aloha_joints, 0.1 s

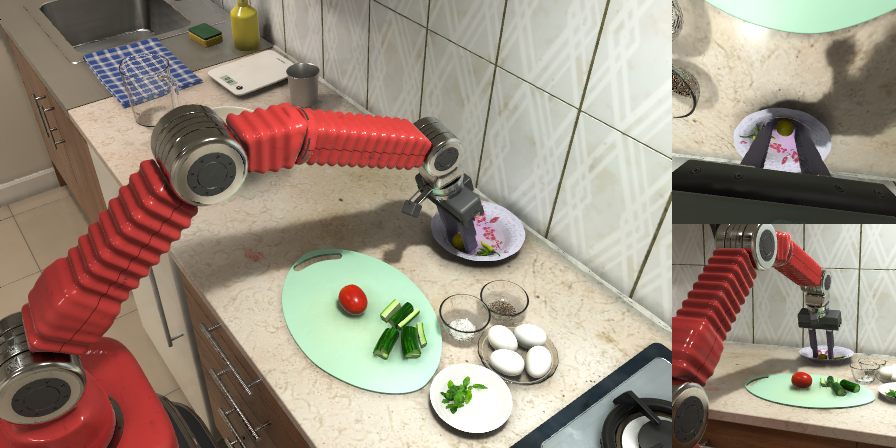R joints 7 41 71 3 47 -7, 796 -82 27, 37 0 -93, 2 100 0, 41. Camera 48 -744 902, 42 63 -65, 82 -57 -1
[0.119, 0.715, 1.237, 0.056, 0.814, -0.129, 0.32]

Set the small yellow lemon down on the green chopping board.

[0.118, 0.714, 1.239, 0.056, 0.812, -0.128, 0.29]
